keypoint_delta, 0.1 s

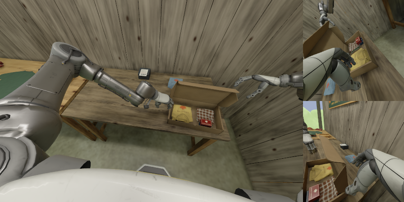R 561 451 436, -47 88 -6, -45 -19 87, 78, tips 11 4 134, 25 98 136, 6 98 135, -12 99 132. L 82 585 408, 5 98 19, -100 5 0, 57, tips 13 -14 134, 25 -87 135, 6 -87 135, -11 -88 132. Base. Head 9 52. Camera 734, 0 79 62, 100 0 0

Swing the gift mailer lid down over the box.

R496502504503501495498500502t500500500i500500500m500500500r500500500 L463483521498504480506500497t500501500i500499500m500499500r500499500 B500500500
